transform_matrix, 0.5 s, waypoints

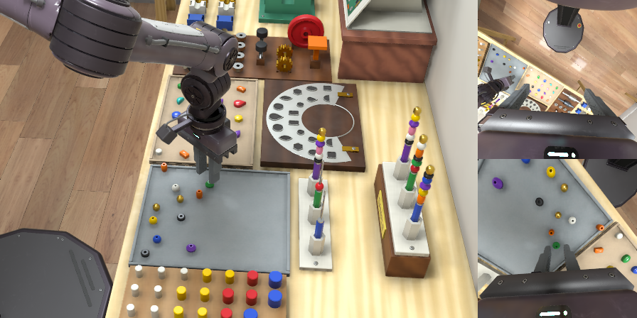R 424 -351 41, 0 0 -100, -34 94 0, 25. L 304 -52 413, 0 0 -100, 0 100 0, 110. Base. Camera 85 -1170 922, 32 65 -69, 90 -43 2
right matrix: -0.942 -0.335 0.005 0.424 -0.335 0.942 0.002 -0.351 -0.005 0.000 -1.000 0.041; gripper: 0.025
left matrix: -1.000 0.001 -0.002 0.304 0.001 1.000 0.004 -0.052 0.002 0.004 -1.000 0.413; gripper: 0.110
base: 0.000 0.000 0.000

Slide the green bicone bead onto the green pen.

right matrix: -0.942 -0.335 -0.002 0.428 -0.335 0.942 -0.004 -0.354 0.003 -0.003 -1.000 0.013
left matrix: -1.000 0.000 -0.002 0.304 0.000 1.000 0.003 -0.052 0.002 0.003 -1.000 0.413
